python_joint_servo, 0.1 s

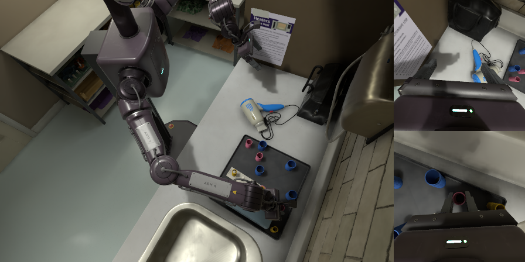R joints 62 60 -65 54 -52 -5 -104, 645 -530 939, 50 0 -87, 0 -100 0, 27. L joints 117 34 -105 115 -72 -19 -13, 553 88 1151, 64 -4 -77, -6 -100 0, 110. Torso joints 802. Base. Camera 428 -661 1907, -15 44 -89, 99 8 -12
right.servo_j([1.079, 1.044, -1.142, 0.941, -0.902, -0.079, -1.813])
right.gripper.move(0.027)
left.servo_j([2.047, 0.590, -1.833, 2.009, -1.253, -0.326, -0.234])
left.gripper.move(0.110)
torso.move(0.802)
base.move(0.000, 0.000, 0.000)

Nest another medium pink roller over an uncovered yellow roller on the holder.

right.servo_j([1.126, 1.076, -1.126, 0.989, -0.970, -0.099, -1.792])
right.gripper.move(0.023)
left.servo_j([2.047, 0.591, -1.833, 2.011, -1.253, -0.326, -0.233])
